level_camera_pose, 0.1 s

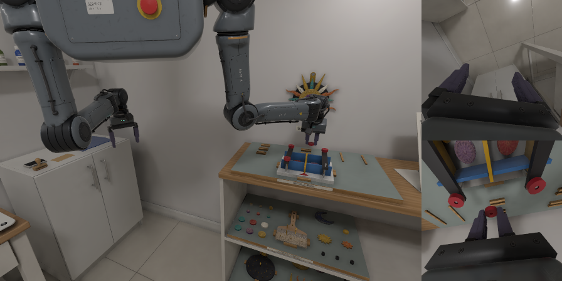R 460 340 906, 18 91 37, -90 0 44, 25. L -407 307 896, 0 100 0, -82 0 -57, 94. Base. Camera 456, -1 33 94, 100 4 0
R615585476518591537410500544025 L398577474500600500418500443094 B500500500

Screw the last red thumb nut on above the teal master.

R613584464518591537410500544000
